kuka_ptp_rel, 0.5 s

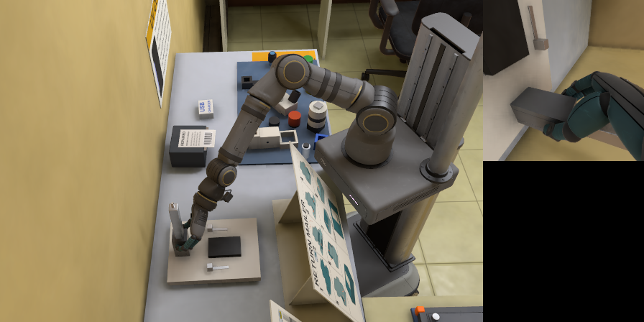R joints 40 60 45 92 -31 -2 -78, 652 -3 83, 62 -28 -73, 40 92 -1, 34, tips 13 14 104, 17 61 105, 4 61 105. Torso joints 573. Base. Camera 792 702 1225, -27 -59 -76, -89 45 -3

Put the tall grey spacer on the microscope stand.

PTP_REL {A1 0.57, A2 0.64, A3 0.78, A4 -0.25, A5 -0.63, A6 0.50, A7 -0.46}
GRIP(36.4)
SET_thumb({thumb_x -1.3, thumb_y -25.8, thumb_z 6.1})
SET_index({index_x 0.4, index_y 15.8, index_z 3.8})
SET_middle({middle_x -0.4, middle_y 10.3, middle_z 2.8})
